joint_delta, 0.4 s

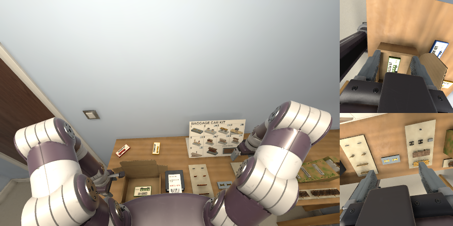R joints 43 21 23 106 0 31 -43, 322 -432 256, 0 0 -100, 0 -100 0, 94. L joints 33 9 52 121 -6 -2 62, 237 302 165, 1 0 -100, 100 -1 1, 68. Torso joints 913. Base. Camera 24 -5 914, 72 -4 -69, -6 -100 0

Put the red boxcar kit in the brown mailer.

R500484540475499500501500 L549608343412560636479508 T504 B500500500
